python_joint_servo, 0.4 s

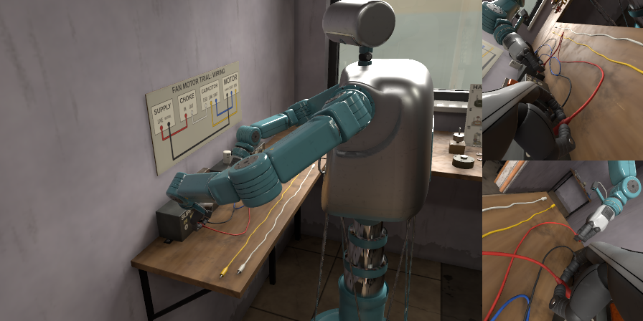R joints 64 8 -81 81 64 -47 -25, 454 113 63, 20 6 -98, 1 100 6, 0, tips 19 36 106, 19 56 107, 6 45 63. L joints 62 65 -79 88 116 -49 -88, 459 314 52, 20 -1 -98, -4 100 -2, 0, tips 17 -36 106, 20 -57 108, 7 -45 63. Torso joints 374. Base. Camera -126 1177 699, 41 -83 -38, -90 -43 -5
right.servo_j([1.108, 0.146, -1.411, 1.407, 1.116, -0.819, -0.432])
right.gripper.move(0.000)
right.move_thumb(0.019, 0.036, 0.106)
right.move_index(0.019, 0.056, 0.107)
right.move_middle(0.006, 0.045, 0.063)
left.servo_j([1.077, 1.129, -1.385, 1.528, 2.031, -0.860, -1.544])
left.gripper.move(0.000)
left.move_thumb(0.017, -0.036, 0.106)
left.move_index(0.020, -0.057, 0.108)
left.move_middle(0.007, -0.045, 0.063)
torso.move(0.374)
base.move(0.000, 0.000, 0.000)

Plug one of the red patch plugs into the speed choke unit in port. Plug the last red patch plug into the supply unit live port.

right.servo_j([1.084, -0.014, -1.400, 1.078, 1.326, -0.756, -0.803])
right.move_thumb(0.020, 0.046, 0.100)
right.move_index(0.021, 0.045, 0.100)
left.servo_j([1.063, 1.015, -1.374, 1.331, 2.116, -0.971, -1.755])
left.move_thumb(0.018, -0.040, 0.104)
left.move_index(0.019, -0.052, 0.105)
